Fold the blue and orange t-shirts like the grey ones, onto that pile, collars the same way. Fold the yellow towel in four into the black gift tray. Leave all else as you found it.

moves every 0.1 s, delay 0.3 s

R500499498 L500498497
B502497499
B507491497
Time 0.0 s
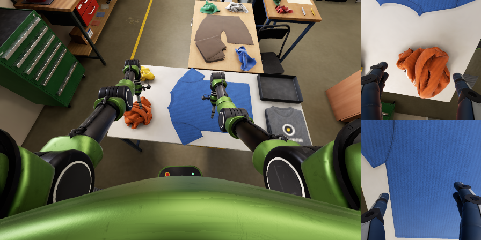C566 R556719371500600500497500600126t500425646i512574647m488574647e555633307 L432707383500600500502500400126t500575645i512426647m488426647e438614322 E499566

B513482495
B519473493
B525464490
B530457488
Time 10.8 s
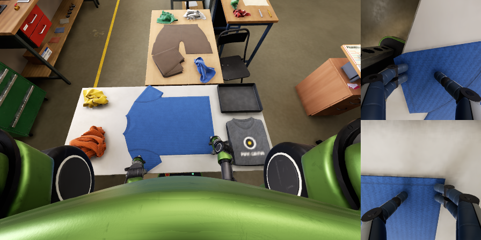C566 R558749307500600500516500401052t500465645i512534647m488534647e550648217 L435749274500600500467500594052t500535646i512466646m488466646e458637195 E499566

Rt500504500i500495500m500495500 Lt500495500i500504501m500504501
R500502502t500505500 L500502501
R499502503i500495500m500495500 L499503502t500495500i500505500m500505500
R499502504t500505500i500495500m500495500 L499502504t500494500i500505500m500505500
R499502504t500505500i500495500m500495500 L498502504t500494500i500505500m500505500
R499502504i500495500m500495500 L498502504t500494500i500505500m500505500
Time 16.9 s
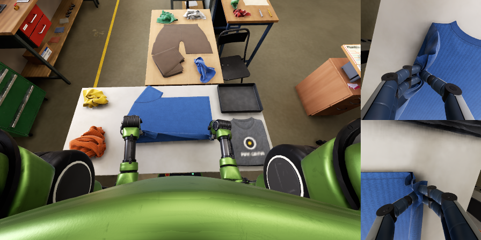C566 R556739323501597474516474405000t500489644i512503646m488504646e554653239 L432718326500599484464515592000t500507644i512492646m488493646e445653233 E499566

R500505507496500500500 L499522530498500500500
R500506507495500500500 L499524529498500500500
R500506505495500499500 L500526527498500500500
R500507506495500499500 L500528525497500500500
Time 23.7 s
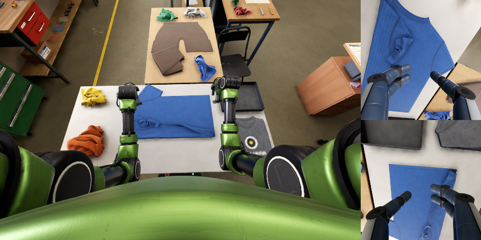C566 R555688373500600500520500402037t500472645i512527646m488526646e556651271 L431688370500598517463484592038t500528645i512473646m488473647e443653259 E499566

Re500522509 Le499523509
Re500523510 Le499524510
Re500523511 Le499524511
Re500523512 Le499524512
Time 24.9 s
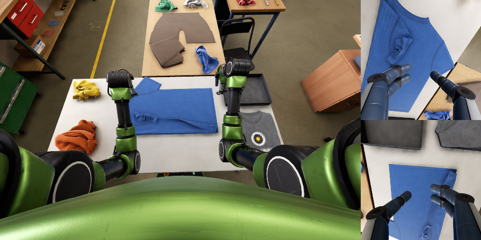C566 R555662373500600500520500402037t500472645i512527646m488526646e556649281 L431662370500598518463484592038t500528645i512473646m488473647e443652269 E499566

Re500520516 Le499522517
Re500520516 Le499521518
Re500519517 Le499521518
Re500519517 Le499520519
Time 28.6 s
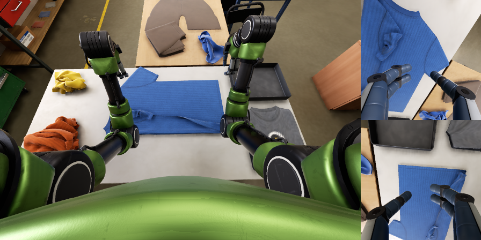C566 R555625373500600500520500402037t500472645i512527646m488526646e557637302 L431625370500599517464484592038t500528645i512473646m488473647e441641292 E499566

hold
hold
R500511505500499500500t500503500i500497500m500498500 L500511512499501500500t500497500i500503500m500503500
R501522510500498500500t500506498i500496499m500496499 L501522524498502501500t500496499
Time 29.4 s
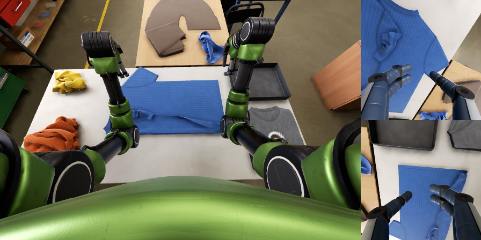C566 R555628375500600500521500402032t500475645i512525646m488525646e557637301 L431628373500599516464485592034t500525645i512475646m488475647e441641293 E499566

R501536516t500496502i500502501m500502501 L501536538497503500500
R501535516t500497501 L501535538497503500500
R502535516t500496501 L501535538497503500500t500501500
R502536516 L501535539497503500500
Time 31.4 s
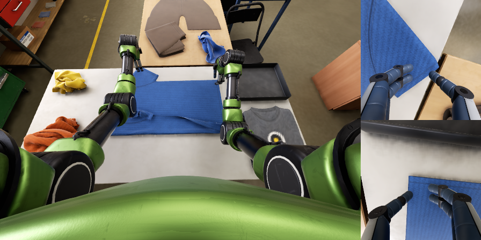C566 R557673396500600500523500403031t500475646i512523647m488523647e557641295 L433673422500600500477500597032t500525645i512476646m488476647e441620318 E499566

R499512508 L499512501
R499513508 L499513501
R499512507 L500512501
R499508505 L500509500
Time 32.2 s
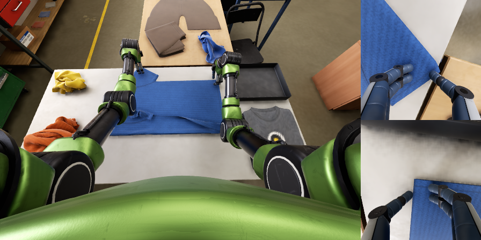C566 R556680400500600500523500403031t500475646i512523647m488523647e557639298 L433680423500600500477500597032t500525645i512476646m488476647e441618319 E499566

R500501499 L500500499
R500502499 L500501499
R500503499 L500502498
R500504499 L500503498
hold
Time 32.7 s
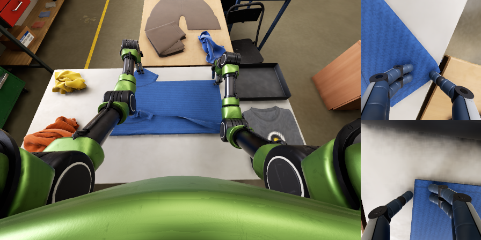C566 R556680401500600500523500403031t500475646i512523647m488523647e557639298 L433680423500600500477500597032t500525645i512476646m488476647e441618319 E499566

R500503499i500501500
Rm500501500
hold
hold
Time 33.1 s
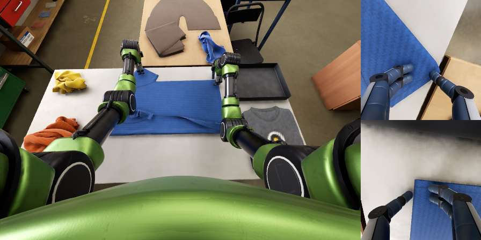C566 R556680401500600500523500403031t500475646i512523646m488523646e557639299 L433680424500600500477500597032t500525645i512476646m488476646e441618320 E499566

Lt500500501i500499501
Rt500505500i500496501m500496501 Lt500496500i500504500m500504500
R500502497 L500503497
R500502496t500505500m500496500 L500503496t500495500i500505500m500505500
R501503495t500505500i500495500m500495500 L501503495t500495500i500504500m500504500
Rt500505500i500495500m500495500 L501503495i500504500m500504500
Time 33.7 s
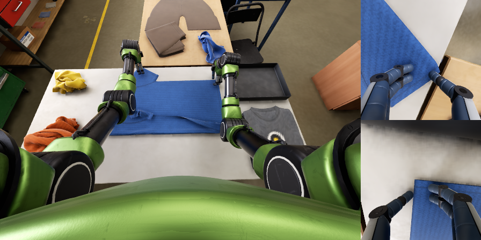C566 R556680401500600500523500403028t500477646i512522646m488522646e557639299 L433680424500600500477500597029t500523645i512478646m488478646e441618320 E499566

R501502496t500505500i500495500 L501503494t500495500i500504500m500504500
R500502496t500505500i500496500m500496500 L501503494t500496500i500504500m500504500
R501502495t500505500i500496500m500496500 L501503494t500496500i500504500m500504500
R501502495t500505500i500496501m500496501 L501503495t500496500i500504500m500504500
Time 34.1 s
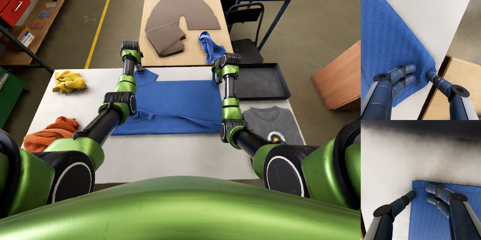C566 R557680400500600500523500403016t500484646i512517646m488517646e557640298 L433680423500600501477499597019t500518645i512482646m488482646e441619319 E499566

R501503495t500505500m500496501 L500503495t500496501i500504501m500504501
R500503496t500505500i500496501m500496501 L500503495t500496501m500504501
R500503497t500506500i500495500m500495500 L500504496t500496500i500504500m500504500
Rt500506500i500495500m500494500 L500504497t500495500i500505500m500505500
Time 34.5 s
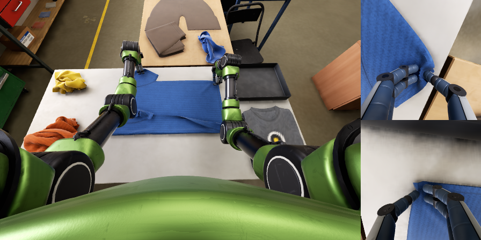C566 R557680399500600500523500403005t500490646i512511646m488512647e557641296 L433680421500600501477499597008t500512645i512487646m488487646e441621317 E499566

Rt500506500i500495500m500494500 Lt500495500i500505500m500505500
Rt500502499i500494499m500494499 Lt500495500i500505500m500505500
Rt500501499i500493499m500493499 Lt500495500i500505500m500505500
Rt500509496i500494497m500493497 Lt500499500i500506500m500506500
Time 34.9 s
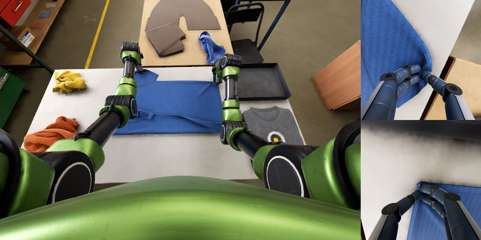C566 R557680398500600501523500403000t500494647i512508647m488508647e557641296 L433680421500600501477499597000t500507646i512492647m488492647e441622317 E499566

Rt500521489i500486493m500486493 Lt500500499i500507499m500504499
Rt500531481i500479488m500478487 Lt500492496i500506497m500507497
R500503499t500533478i500476486m500476486 Lt500479489i500514492m500515492
Lt500470481i500522487m500523487
Rt500530479 Lt500468479i500525486m500525486
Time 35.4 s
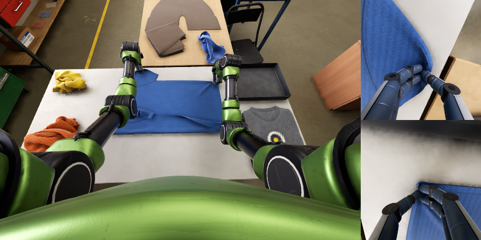C566 R557680399500600501523501403000t500495646i512506647m488505647e557641296 L433680421500600501477499597000t500508646i512495648m488494648e441622317 E499566

hold
Li500522487
hold
R500500498 L500497495
R500494495501501500500 L500485491500499501500
R500488493502501500500 L500471485502499501500
R501483490503500500500 L501460481503498500500
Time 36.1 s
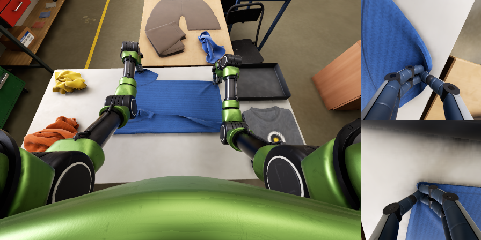C566 R557680398500600500523501403000t500496645i512505646m488504646e557641296 L434680421500600501477499597000t500504645i512497646m488495647e441622317 E499566

R501483490503500500500 L501464480503499500500
L501476486
R500494497
hold
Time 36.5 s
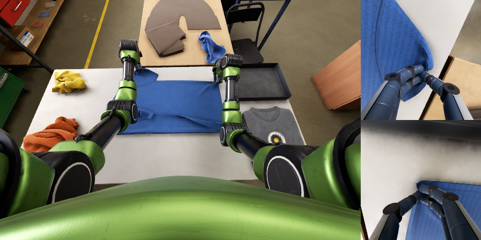C566 R557677396500600502523502403000t500497645i512505646m488504646e557642293 L434673417500600502476498597000t500504645i512497646m488495647e442626312 E499566

hold
hold
hold
hold
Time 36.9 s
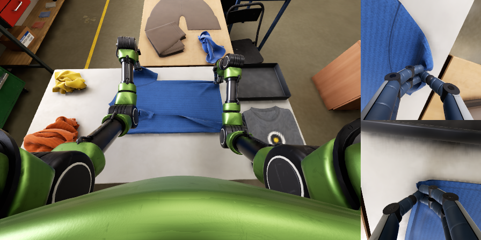C566 R557675395500600504523504403000t500497645i512505646m488504646e557643292 L434668414500600504475496597000t500504645i512497646m488495647e442629310 E499566

hold
L500499499
hold
L500498499
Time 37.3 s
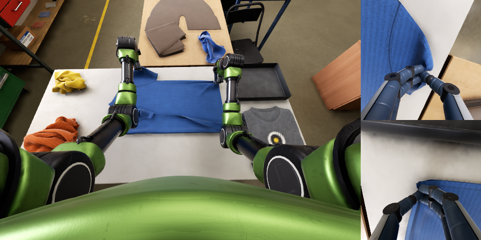C566 R557675395500600504523504403000t500497645i512505646m488504646e557643292 L434668414500600504475496597000t500504645i512497646m488495647e442629310 E499566

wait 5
R500494495501500500500 L500487490501499500500
R500489492503500500500 L500475481503499500500
R500485488504500500500 L500467473504498500500
R501485486504500500500 L501466469504498500500
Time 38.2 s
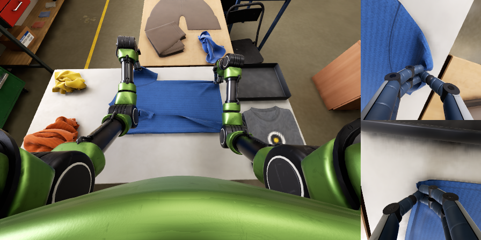C566 R557675395500600504523504403000t500497645i512505646m488504646e557643292 L434667414500600504475496597000t500504645i512497646m488495647e442629310 E499566

R501485485504500500500 L501467466503498500500
R501487484503500500500 L501470464503499500500
R500488483503500500500 L501473462503499500500
R500489483503500500500 L501477461503499500500
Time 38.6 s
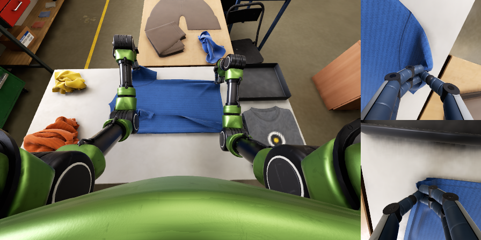C566 R557670392500600508523508403000t500497645i512505646m488504646e557645288 L434657406499600508473492596000t500504645i512497646m488495647e442635303 E499566

R500491482504500500500 L501480459503499500500
R501492482504500500500 L501484458503500500500
R501494481504500500500 L501487457503500500500
R501495481503500500500 L501491457503500500500
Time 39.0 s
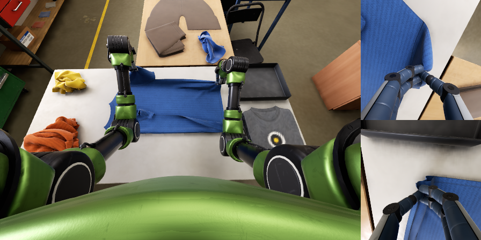C566 R557666386500599512523512403000t500497645i512505646m488504646e557647282 L434648394499599513472488595000t500504645i512497646m488495647e442640294 E499566

R500497481503500500500 L501495457503500500500
R500499481503500500500 L501499457503500500500
R500501481504500500500 L501504457503500500500
R500502481504500500500 L501507457503500500500
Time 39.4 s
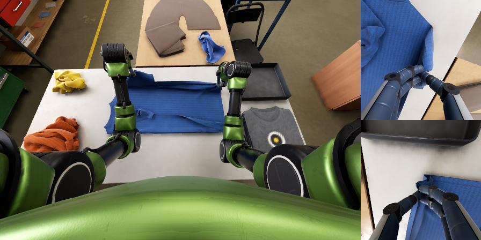C566 R557665382500599516523516404000t500497645i512505646m488504646e557649277 L434644382499599516472484595000t500504645i512497646m488495647e443644287 E499566

R500504482504500500500 L501511458503500500500
R500506483504500500500 L501515459503500500500
R501508483504500500500 L501519460503500500500
R501509483504500500500 L501522462504500500500
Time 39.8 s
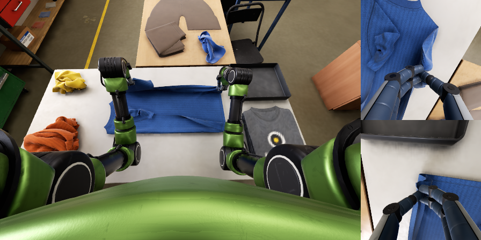C566 R557665375500598520523520405000t500497645i512505646m488504646e556652268 L435646366499598521472480594000t500504645i512497646m488495647e443651270 E499566

R501509484504500500500 L501525464504500500500
R500511485504500500500 L501528466504500500500
R500512486503500500500 L501530468503500500500
R500514486503500500500 L501532470503500500500
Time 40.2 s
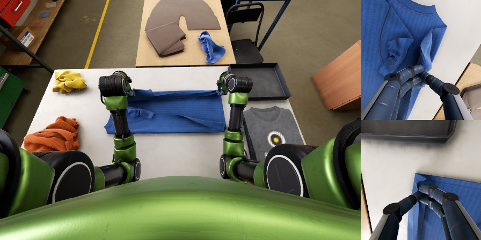C566 R557667370500597524523524406000t500497645i512505646m488504646e556653261 L435651355499597524472477593000t500504645i512497646m488495647e444653256 E499566

R500514488504500500500 L501535473503500500500
R500515489504500500500 L501537475504500500500
R500515490504500500500 L501538478504500500500
R501515491504501500500 L500536481504500500500
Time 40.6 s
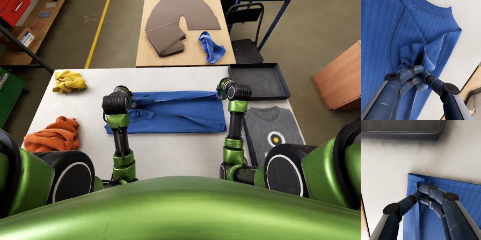C566 R557671366500596528523527407000t500497645i512505646m488503646e555654254 L435661345499596528472473592000t500504645i512497646m488495647e445653237 E499566

R501511494 L500526487
L500514493502500500500
hold
hold
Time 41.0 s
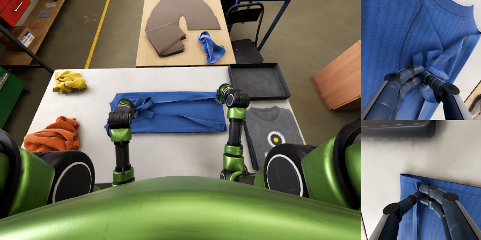C566 R557676363500595532523532408000t500497645i512505646m488503646e554654246 L436673338499595532472469591000t500504645i512497646m488495647e446650221 E499566

hold
hold
hold
hold
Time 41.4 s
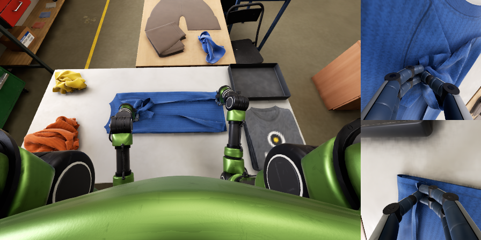C566 R558678363500594534522533408000t500497645i512505646m488503646e554654245 L436677336499594534472468590000t500504645i512497646m488495647e446649218 E499566

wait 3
R500500498 L499498495
L499496491
R500500497 L498494487
R500500496 L498493486
R500500496 L498493486
R500500496 L498494486
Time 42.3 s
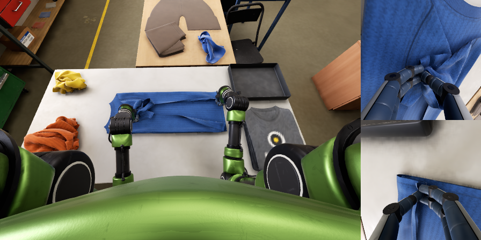C566 R558678362500594534522533408000t500497645i512505646m488503646e554654244 L435676335499594534472468590000t500504645i512497646m488495647e446649216 E499566

R500500496 L498497487
R501500496 L498501487
R501500496 L498503488
L497504488
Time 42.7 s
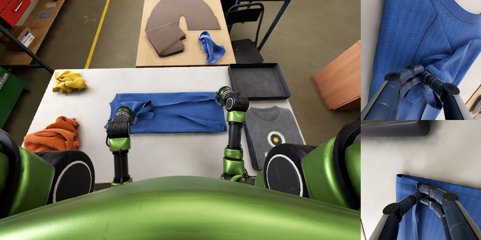C566 R558678361500594534522533408000t500497645i512505646m488503646e554654244 L435674330499594534472467590000t500504645i512497646m488495647e447647213 E499566

R500500497 L497505488
R500500497 L498504489
L499503492
hold
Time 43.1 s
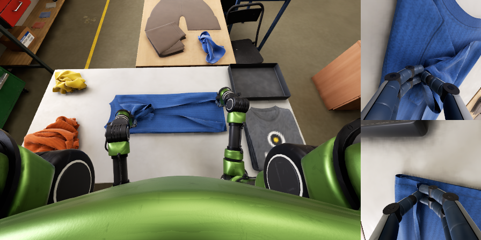C566 R558678361500594534522533408000t500497645i512505646m488503646e554654243 L434675327499594534472467590000t500504645i512497646m488495647e448646208 E499566

hold
hold
hold
hold
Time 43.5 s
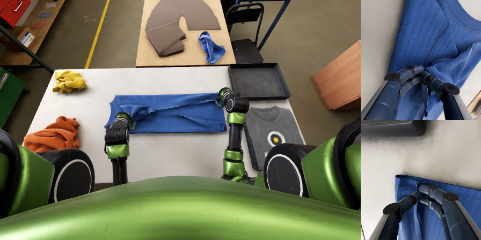C566 R558679360500594534522533408000t500497645i512505646m488503646e554654242 L433676324499594534472467590000t500504645i512497646m488495647e449644205 E499566

L500500499
L499501499
hold
hold
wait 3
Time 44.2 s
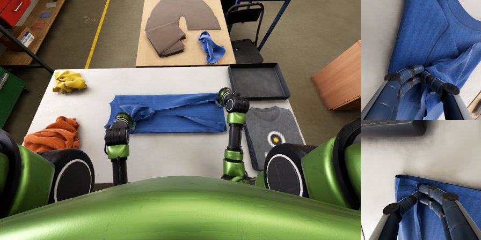C566 R558679360500594534522533408000t500497645i512505646m488503646e554654242 L433677324499594534472468590000t500504645i512497646m488495647e450644205 E499566

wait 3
R500494504498500500500 L501487511498500500500
R500490508496499500500 L501475522496500500500
R500486513495499500500 L501466532495500500500
R500486514494500500500 L501463535494500500500
R500485514494500500500 L502462535494500500500
R500484513494500500500 L502461534494500500500
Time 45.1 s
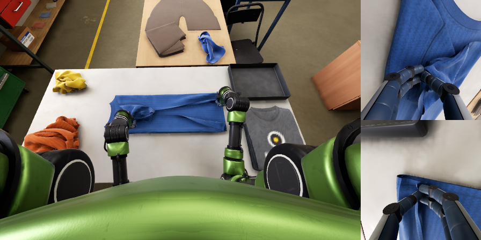C566 R558677361500595532523531408000t500497645i512505646m488503646e554654245 L433673327499595532472469591000t500504645i512497646m488495647e448646211 E499566

R500484513494500500500 L502461533494500500500
R499484514494500500500 L501462535494500500500
R499487517494500500500 L501467541493500500500
R499490519493500500500 L501473548493500499500
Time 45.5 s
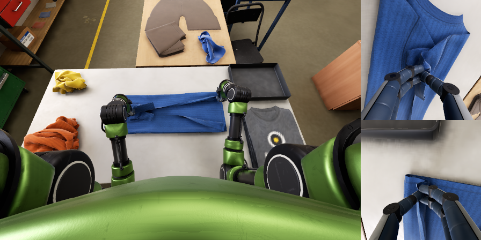C566 R558672366499597525523524406000t500497645i512505646m488503646e555653257 L434660340499597525472476593000t500504645i512497646m488495647e445653238 E499566

R500493521493500500500 L501476552493500499500
R500493522493500500500 L501478554493500500500
R499493522493500499500 L501478554493500500500
R499493520494500499500 L501480548494500500500
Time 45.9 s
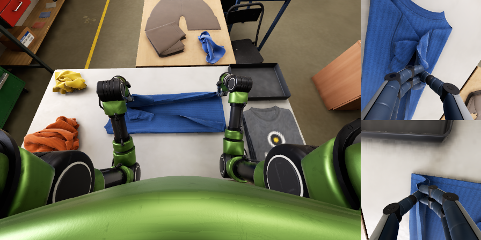C566 R558668371499598518523518404000t500497645i512505646m488503646e556652265 L434651352499598518472482594000t500504645i512497646m488495647e444653258 E499566

R500497507499500500500 L501490519499500500500
R501501493505500500500 L501503485505500500500
R501504481509500500500 L501513458509500500500
R500504477511500500500 L501517447511500500500
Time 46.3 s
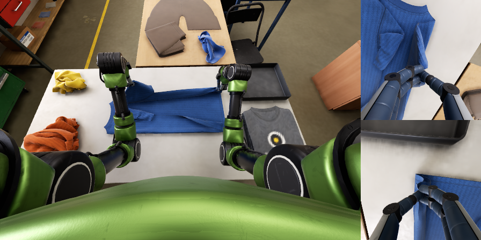C566 R557666378500600510523509403000t500497645i512505646m488503646e557649278 L435643371500600509472491595000t500504645i512497646m488495647e443646284 E499566

R500507478510500500500 L501525448511500500500
R500510481509500501500 L501533453510500500500
R500513482509500501500 L501539457509500500500
R501513483509500500500 L501540459508500500500
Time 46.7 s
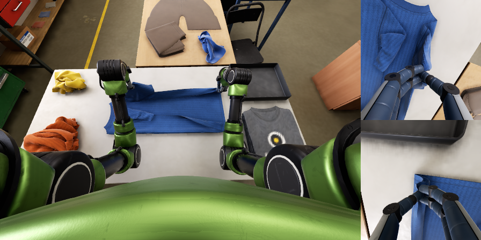C566 R558667375500598517523517404000t500497645i512505646m488503646e556651270 L435646361499599517471484594000t500504645i512497646m488495647e443651270 E499566

R501513485507500500500 L501537466507501501500
R500512489505500500500 L501533474
R500512492 L501531481503500500500
R500512494502501500500 L501530485502500500500
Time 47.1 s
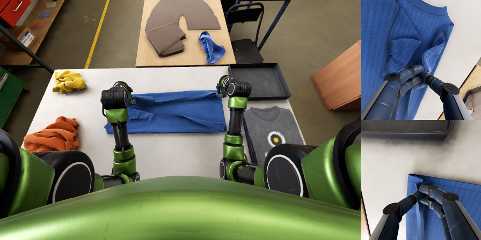C566 R558672369499596529523528407000t500497645i512505646m488503646e555654254 L435660346499596528472473592000t500504645i512497646m488495647e445653236 E499566

R500512494502501500500 L500530486502500500500
R500511494502500500500 L500527486502500500500
R500508495502500500500 L500519489
L500510493
